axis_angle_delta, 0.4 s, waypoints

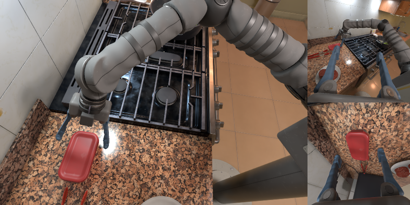R 712 -355 126, 39 18 -91, -86 42 -28, 124. L 354 -35 407, 32 -90 -29, -94 -34 3, 124. Camera 619 -110 687, -24 -45 -86, -93 36 7

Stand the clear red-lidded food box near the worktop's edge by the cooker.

right position: 3.5 1.3 -8.7; rotation: 0.19 -0.87 -0.45 4.7
left position: 0.0 0.0 0.0; rotation: -0.36 0.06 -0.93 0.1
